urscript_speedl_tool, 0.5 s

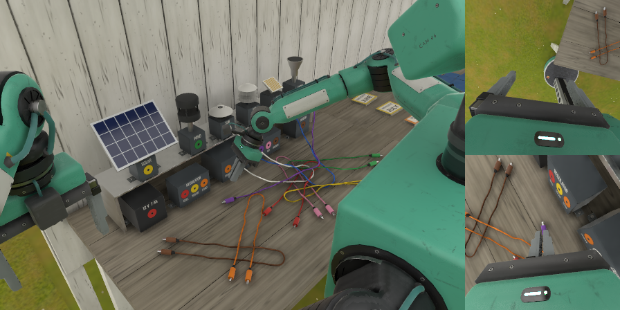R -30 713 908, -45 87 -20, -39 1 92, 5. L -244 361 317, -1 100 0, 69 0 73, 110. Base. Camera 814, -3 57 82, 100 5 0

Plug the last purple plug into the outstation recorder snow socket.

speedl(in_tool([-0.017, -0.007, 0.065, 0.03, -0.01, -0.05]), a=5) # right
rq_move(238) # right
speedl(in_tool([0.000, 0.000, 0.000, 0.00, 0.00, 0.00]), a=5) # left
rq_move(0) # left
set_base([0.000, 0.000, 0.000])
